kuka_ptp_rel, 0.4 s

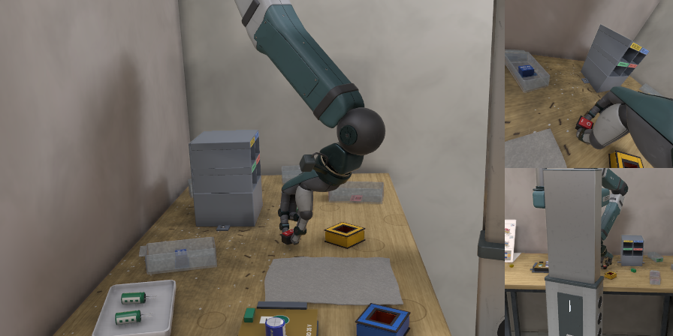R joints 17 105 120 -85 25, 278 -39 27, 16 22 -96, 80 -60 0, 6, tips 16 32 123, 16 62 125, 6 43 70. Torso joints 941. Base. Camera -73 813 386, 43 -87 -24, -90 -43 -6

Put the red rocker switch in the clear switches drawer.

PTP_REL {A1 7.36, A2 -5.19, A3 5.44, A4 1.75, A5 5.68}
GRIP(0.0)
SET_thumb({thumb_x -0.2, thumb_y 3.3, thumb_z 0.1})
SET_index({index_x -0.4, index_y -3.4, index_z 0.0})
SET_middle({middle_x 0.1, middle_y 0.1, middle_z -2.5})
